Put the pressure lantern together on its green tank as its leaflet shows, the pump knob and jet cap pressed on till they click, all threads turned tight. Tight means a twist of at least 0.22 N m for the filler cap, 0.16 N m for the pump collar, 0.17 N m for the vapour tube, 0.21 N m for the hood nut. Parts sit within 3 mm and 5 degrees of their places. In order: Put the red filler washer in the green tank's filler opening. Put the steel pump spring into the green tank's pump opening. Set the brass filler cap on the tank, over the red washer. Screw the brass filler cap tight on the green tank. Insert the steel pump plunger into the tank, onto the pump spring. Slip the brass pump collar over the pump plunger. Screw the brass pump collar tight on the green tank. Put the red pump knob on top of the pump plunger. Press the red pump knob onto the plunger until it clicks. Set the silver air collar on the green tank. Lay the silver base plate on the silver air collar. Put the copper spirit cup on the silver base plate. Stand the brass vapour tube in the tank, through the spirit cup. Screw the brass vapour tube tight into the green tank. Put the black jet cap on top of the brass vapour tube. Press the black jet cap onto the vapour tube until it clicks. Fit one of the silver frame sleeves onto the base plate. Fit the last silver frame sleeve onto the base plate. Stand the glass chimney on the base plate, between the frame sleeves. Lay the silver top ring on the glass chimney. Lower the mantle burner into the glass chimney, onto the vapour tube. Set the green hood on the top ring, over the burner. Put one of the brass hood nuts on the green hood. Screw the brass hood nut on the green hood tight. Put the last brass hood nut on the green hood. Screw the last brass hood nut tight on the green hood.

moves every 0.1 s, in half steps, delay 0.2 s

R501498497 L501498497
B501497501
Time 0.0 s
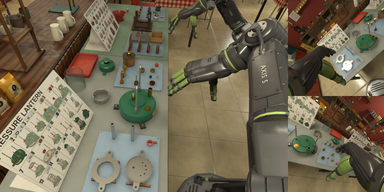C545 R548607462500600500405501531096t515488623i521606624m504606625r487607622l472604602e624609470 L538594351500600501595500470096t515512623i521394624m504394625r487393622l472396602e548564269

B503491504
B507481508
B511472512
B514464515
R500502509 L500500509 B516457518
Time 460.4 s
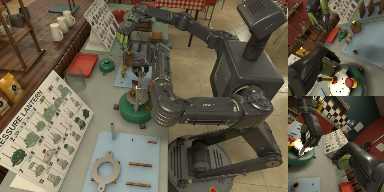C545 R478639477483592466457462418000t515542624i524551625m506550625r490541560l479540555e562625536 L500656446496600503577505437006t515466624i524446625m506445625r490457556l478458551e523615351

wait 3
Lt500492497i499505498m500504498
Lt500499500i500501500m500501500
Lt500502500i500498500m500498500
Lt500504500i500496500m500496500
Rt500502499 Lt500507500i501489500m500490500r500501501l500501501
Lt500511500i499484499m500485499r500500503
Lt500506500i499488500m500489500r500501504l500501504
Li499495500m500495500r500503505
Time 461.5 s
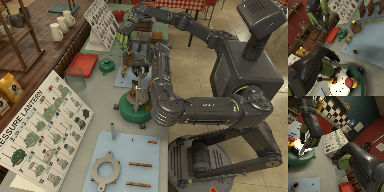C545 R478639477483592466457462418000t515542624i524550625m506550625r490541560l479540555e562625536 L500656446496600503577505437020t515473624i525438626m506437625r490457557l478459551e523615351

Lr500502506l501501506
hold
L502484498r500500503l501501504
L502452498r500500502
Rt500503499 L502422498
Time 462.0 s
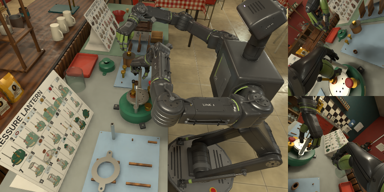C545 R478639477483592466457462418000t515542623i524550625m506550625r490541560l479540555e562625536 L500656446496600503577505437033t515477624i523430625m506429625r490460565l479461558e523615351

L502404498
L495412488500498500500
L475446464500494500500
L455484442500488500500e509496459
L444516430500484500500e508510451
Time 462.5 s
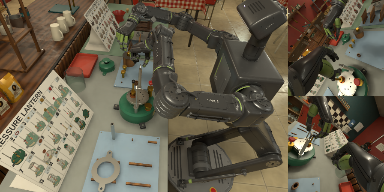C545 R478639477483592466457462418000t515542623i524550625m506550625r490541560l479540555e562625536 L499635444496600503578505438033t515477624i523430625m506429625r490460566l479461560e524606352

L444534427500484500500
L447542424500484500500
L453542422500484502500
L459542419500484502500
L465542415500484500500
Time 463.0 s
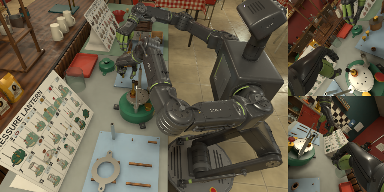C545 R478639477483592466456462418000t515542623i524550625m506550625r490541560l479540555e562625536 L483642425496600502586505450033t515477624i523430625m506429625r490460566l479461560e526609339

L470542412500482500500e523522444
L476540410500482500500
L482540409500484500500
L487540413500484500500
L491536420500486500500
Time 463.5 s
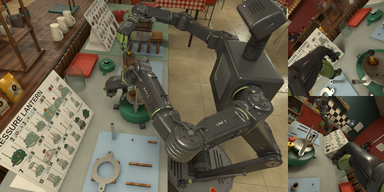C545 R478639476483592466457462418000t515542623i524550625m506550625r490541560l479540555e562625536 L475653403495600502593505463033t515477624i523430625m506429625r490460566l479461560e532617324

L494528430500488502500
L497522444500490502500
L498518456500492500500e520502476
L497512470
L498504482500498500500
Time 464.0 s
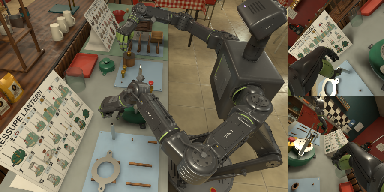C545 R478639476483593466457462418000t515542623i524550625m506550625r490541560l479540555e562625536 L472663382494600502597506475033t515477624i523430625m506429625r490460566l479461560e541623312

L501504492
L502500496
hold
L502496500500498500500
hold
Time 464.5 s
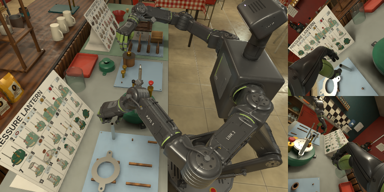C545 R478639476483593466457462418000t515542623i524550625m506550625r490541560l479540555e562625536 L471665378495600502597505477033t515477624i523430625m506429625r490460566l479461560e543623309

hold
hold
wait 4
L502516502
L502532502
L504540500
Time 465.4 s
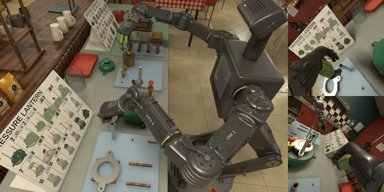C545 R478639476483593466457462418000t515542623i524550625m506550625r490541560l479540555e562625536 L471665378495600502597505478033t515477624i523430625m506429625r490460566l479461560e543623309

L502540500
L504540500
L504536500
L502530500
L502524500498500500500
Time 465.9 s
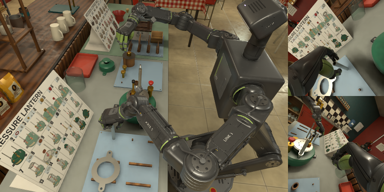C545 R478639476483593466456462418000t515542623i524550625m506550625r490541560l479540555e562625536 L471675379495600502597505478033t515477624i523430625m506429625r490460566l479461560e543627309

L502512500
hold
hold
Lt500496500i500505500m500504500
hold
Li500505500m501505500
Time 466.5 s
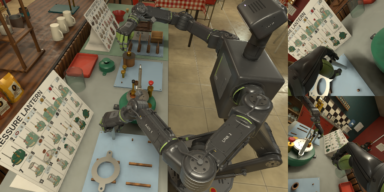C545 R478639476483593466457462418000t515542623i524550625m506550625r490541560l479540555e562625536 L472681379495600501597505478033t515477624i523430625m506429625r490460566l479461560e542630310

Lt500497500i500505500m501505500
Lt500497500i500505500m500505500
Lt500497500i500505500m500505500
Lt500497500i500505500m500505500
Lt500497500i500505500m500505500
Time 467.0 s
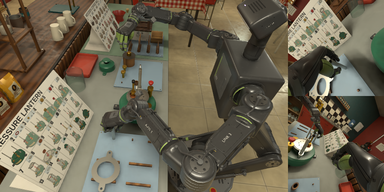C545 R478639476483593466457462418000t515542623i524550625m506550625r490541560l479540555e562625536 L472681379495600501597505478018t515471624i523439625m506437625r490460566l479461560e542630310

Lt500497500i500506500m500505500
Lt500496500i500506500m500505500
Lt499500500i500502500m500501500
Lt500494498i499502498m500502498r500500499l500500499
Lt501488496i499504497m499504497r500500497l500500497
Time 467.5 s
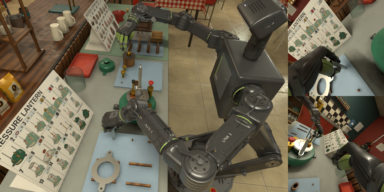C545 R478639476483593466457462418000t515542623i524550625m506550625r490541560l479540555e562625536 L472681379495600501597505478010t515469624i524445626m507443626r490460566l479461560e542630310

Lt502485496i499505498m499506497
Lt501487496i499506498r500500497l501500497
Lm500507497r500500497
Lt500494498i498505498m500505498r500500497l501499498
Lr500500497l500499498
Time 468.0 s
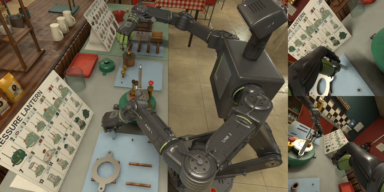C545 R478639476483593466457462418000t515542623i524550625m506550625r490541560l479540555e562625536 L472681379495600501597505478006t516466624i524445625m506443625r490460562l479461556e542630310

Rt500504499 Lt500493498r500500497l500500498
L502496500t500492498i499504499l500500498
L502490500r500499498l500499498
Rt500503499 L502484500
L502480500
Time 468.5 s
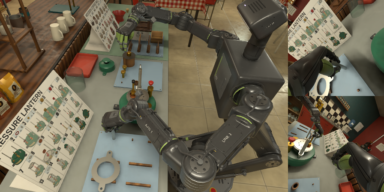C545 R478639476483593466457462418000t515542624i524550625m506550625r490541560l479540555e562625536 L472681379495600501597505478007t516467624i523446625m506444625r490460559l479460553e542630310

L502478500r499499499l500499499
L502478498
L502476498
L502470500r500499499
L502460502e496480502
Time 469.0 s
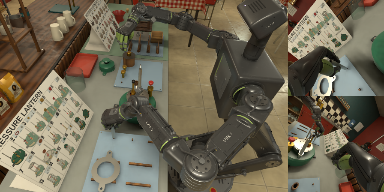C545 R478639476483593466457462418000t515542624i524550625m506550625r490541560l479540555e562625536 L472676379495600501597505478007t516467624i523445626m506444625r490458557l478458551e543628310

Re498504500 L506446505e496472502
L511434511500502500500e496470504
L518426519
L522424526500504500500
L529428532500504500500
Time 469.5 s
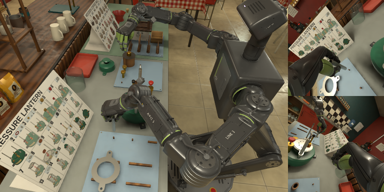C545 R478639476483593466457462418000t515542624i524550625m506550625r490541560l479540555e562625536 L473662380495600501597505477007t516467624i523445626m506444625r490458556l478458551e542622310

L531430534500504500500
L533432535500504500500
L533432537500504500500
L533432537500504500500t499492497r500499500e490460523
L535432537500506500500e492458525
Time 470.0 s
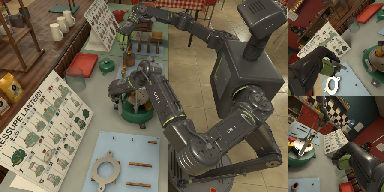C545 R478639476483593466457462418000t515542624i524550625m506550625r490541560l479540555e562625536 L480645388495600501596506474007t516467624i523445626m506444625r490458556l478458551e540614314

L535432537500506500500e490460529
L533432535500504500500
L533434535500504500500
L533438533500504500500
L529448530500504500500
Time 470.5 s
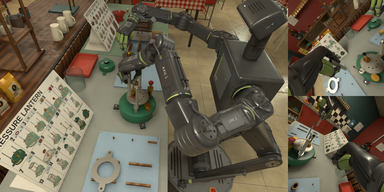C545 R478639476483592466457462418000t515542624i524550625m506550625r490541560l479540555e562625536 L490625400494600501595506469007t515467623i523446625m506444625r490457556l478458551e537603321

L522464524500504500500
L517488517
L515508513
L511518507
L504516502
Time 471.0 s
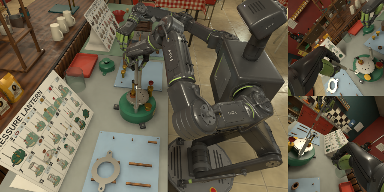C545 R478639477483592466457462418000t515542624i524550625m506550625r490541560l479540555e562625536 L496616407494600501594506466007t515467623i523446625m506444625r490457556l478458551e536596327

L502508498
L502502496
hold
hold
hold
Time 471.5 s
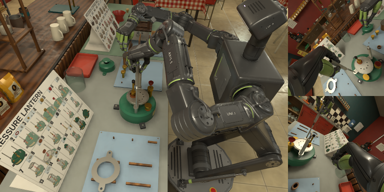C545 R478639476483592466457462418000t515542624i524550625m506550625r490541560l479540555e562625536 L497619408494600501594506466007t515467623i523446625m506444625r490457556l478458551e535598327

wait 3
Rt500502499
hold
hold
L504498496504502502500
L504498496506502503500
L502498496506500503500
hold
L502498500
hold
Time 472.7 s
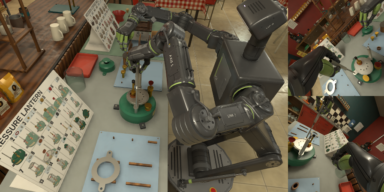C545 R478639476483592466457462418000t515542623i524550625m506550625r490541560l479540555e562625536 L497619408493600504594508466007t515467623i523446625m506444625r490457556l478458551e536599325

hold
Lt499493498
Rt500503499
hold
hold
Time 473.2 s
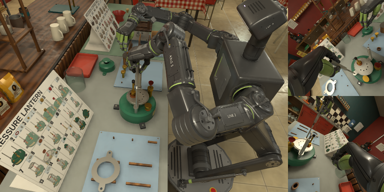C545 R478639477483592466456462418000t515542623i524550625m506550625r490541560l479540555e562625536 L497619408493600505594509466007t515467623i523446625m506444625r490457556l478458551e536599325

L504500498
L504502498
L502502498
L502502498
L502504498
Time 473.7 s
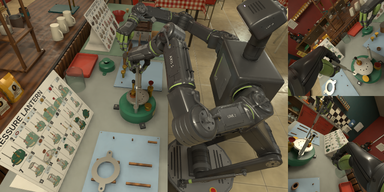C545 R478639476483592466457462418000t515542623i524550625m506550625r490541560l479540555e562625536 L497620408493600505594509466007t515467623i523446625m506444625r490457556l478458551e536600325

L502504498
L502502500
L504502500
L504504498
L502504498
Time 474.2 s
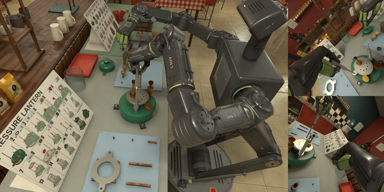C545 R478639476483592466457462418000t515542623i524550625m506550625r490541560l479540555e562625536 L497621408493600505594509466007t515467623i523446625m506444625r490457556l478458551e536600325

L502504498
hold
L502502498
L502502498
hold
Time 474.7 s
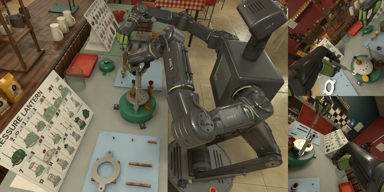C545 R478639476483592466457462418000t515542623i524550625m506550625r490541560l479540555e562625536 L497622408493600505594509466007t515467623i523446625m506444625r490457556l478458551e536601325

hold
hold
L502518500e502504496
L502540500
L504550498
L504552498
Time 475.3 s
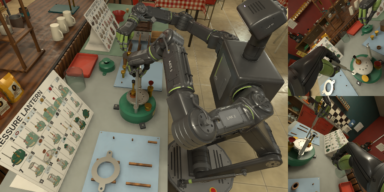C545 R478639477483592466456462418000t515542623i524550625m506550625r490541560l479540555e562625536 L497626408492600505594509466007t515467623i523446625m506444625r490457556l478458551e536601324

L502554498
L502554498
L504554498
L504554498
L504550498t501492499i499505498e499520494
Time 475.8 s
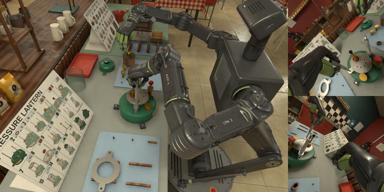C545 R478639476483592466457462418000t515542623i524550625m506550625r490541560l479540555e562625536 L497641408492600505594509466007t514467623i523446625m506444625r490457556l478458551e535609322

L504544498t501491498i499506497m500506497
L504532498t501490497i499507497m500507497
L504522498t501489496
L504510500
hold
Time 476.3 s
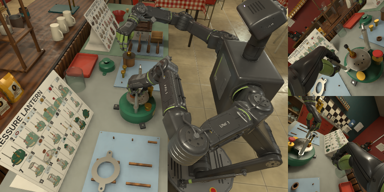C545 R478639477483592466457462418000t515542623i524550625m506550625r490541560l479540555e562625536 L497653408493600505594509466006t515466624i524446625m506443625r490457556l478458551e534615321

hold
L502498498
Rt500504499 L502500498
L502502498t500492498i498506498
L502502500t500494499i498505498m500506497
Rt500503499 L502502500
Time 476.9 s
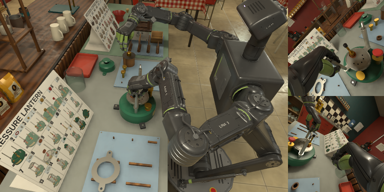C545 R478639477483592466457462418000t515542623i524550625m506550625r490541560l479540555e562625536 L497655408493600505594509466006t515466623i524446625m506443625r490457556l478458551e534616320

L504502498i499505498
L504502498m499505498
L504502498t501492497
L504502498t501491497i499506498m500506497
L502502498t501490497m500507497
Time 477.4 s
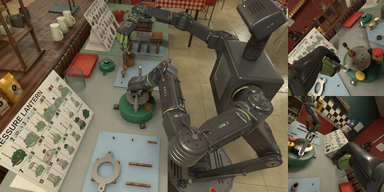C545 R478639477483592466456462418000t515542624i524550625m506550625r490541560l479540555e562625536 L497656408493600505594509466007t515467624i524446625m506443625r490457556l478458551e534617320

L502504498t501490497i498507497m500508496
hold
L502498498
hold
hold
hold
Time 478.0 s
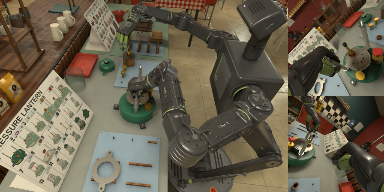C545 R478639477483592466457462418000t515542624i524550625m506550625r490541560l479540555e562625536 L497656408493600505594509466006t515466624i524446625m506444625r490457556l478458551e534617320

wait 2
Ri500499500
Rt500492503i502513503m500505502r500500502
Rt499470504i504539502m501529504r500499515l502498506
Rt502446497i500563491m502561497r497521545l500504531
Rt498439485i499560481m498563486r495566549l495537549
Rt498455483i495540480m497546481r497583526l486576528
Rt499474486i495517489m497521487r500561500l490576499
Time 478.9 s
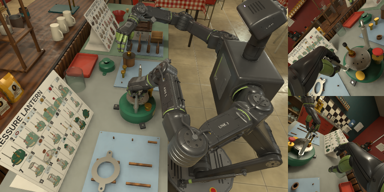C545 R478639477483592466457462418082t516502626i526602624m508595627r488548596l483540577e562625536 L497656408493600505594509466007t515466624i524446625m506444625r490457556l478458551e534617320

Rt501489492i497506495m499509494r502525492l499545481
Rm499505497r501512494l502516486
Rt501497497r501508496l502507492
Rm500502498 Lt501492498i499505499m499505498
Rr500502499 Lt500498500i500501500m500502500
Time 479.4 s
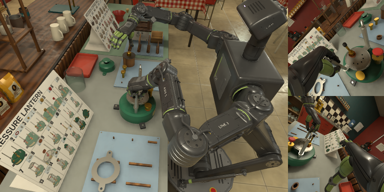C545 R478639477483592466457462418096t515465608i521629607m504629609r487628606l469622587e562625536 L497656408493600505594509466007t515466624i524446625m506444625r490457556l478458551e534617320

Rt500500499l500501499 Lt500501500i500499500m500499500
Lt500503500i500497500m501497500
Lt500505500i500494500m500494500
Lt500510500i501486500m500488500r500500503l500501501
Lt500505501i500488500m500491500r500501504l500502505
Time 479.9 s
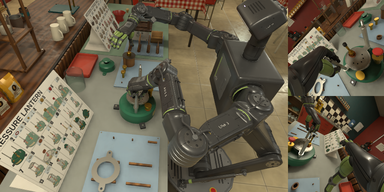C545 R478639476483592466457462418096t515464606i521629607m504631608r488631605l469625583e562625536 L497656408493600505594509466012t515469624i524443625m507441625r490457556l478458551e534617320

Lt500502500i499494500m500495500r500504505l500501504
L502498500r500502505l500501503
Lr500500504l501502503
Lr500499503l501501503
Lr500500502
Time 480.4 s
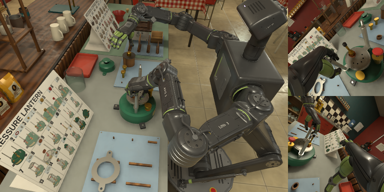C545 R478639476483592466457462418096t515464606i521629607m504631608r488631605l469625583e562625536 L497656408493600505594509466028t515474624i524432625m507431625r490460562l478460555e534617320

Ll500500502
Lr500501501
Ll500500501
R498500496502502500500t500505505i500493506m500493506r500492506l502494507 L502488498
R479514490504514496500t500512510i500488510m500488510r500487510l503490511 L502456498
R460526483507526489500i500488510m500488510r500488510l502490510 L502422498
R454532480509532489500t500509506i500494504m500495504r500496504l501496504 L502402498
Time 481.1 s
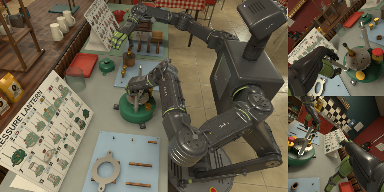C545 R477640476482593467455463419096t515466609i521626611m504627611r488626608l470622587e562625536 L497654408493600505594509466028t515474624i523432625m507431625r490460566l479461559e534617320

R452532480509532489500t500505503i500498501m500498501r500496502l500497503 L498400494502504500500
R452532480509532489500t500500501i500496502m500498501 L484430481504518504500
R452532480509532489500t500494496i500498501m500497502r500498501 L473464466507530507500
R450532478509532489500t500499499 L467492461509534509500e530528451
R450532478509532489500t500503501 L467506461509536509500
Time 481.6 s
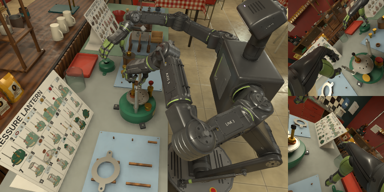C545 R464650472486597480429476434096t515477617i521615619m504617619r488616616l472613596e555623530 L494632405491599508590511458028t515474624i523432625m507431625r490460566l479461559e536608320

R452534480509532491500t500503502e464482453 L467512461509536509500
R452534482509532491500t500504502i500499500m500499500 L467512461509534509500
R450532482509532489500t500510504i500494503m500496501 L467512463509534509500
R452532482509532489500t500499499i500501500m500500501 L467512463509536509500
R454532484509530491500t499500500m500501500 L467512463509536509500
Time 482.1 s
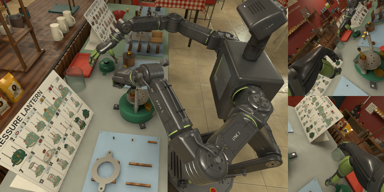C545 R451659467491599490412488454096t515478618i521614618m504615620r488616616l472613596e544619517 L485634396488598518572521434028t515474624i523432625m507431625r490460566l479461559e544617308

R461528485507526491500t500496498i500503499 L467512463509536511500
R471520488505520494500t502498500 L467512465509536511500
R479514494506514496500t500498499 L469510466509534509500
R492506499 L476508476507528507500
L485506483502520506500
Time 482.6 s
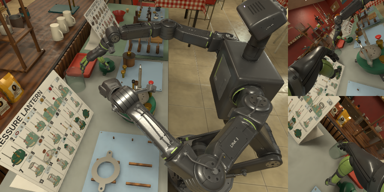C545 R439667463500600499402500479096t516479618i521615619m504615620r488616616l472613596e535619498 L474638385487594532541534416028t515474624i523432625m507431625r490460566l479461559e545627306

L495502492500510504500
hold
L502498502500500500500
hold
L502498502 B501500500
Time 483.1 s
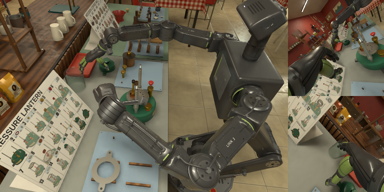C545 R438668463500600500402500480096t515478617i521615619m504615620r488616616l472613596e534619494 L471639381488592536529538412028t515474624i523432625m507431625r490460566l479461559e543630309

B508500500
B520500500
B531500500
B540500500
B545500500
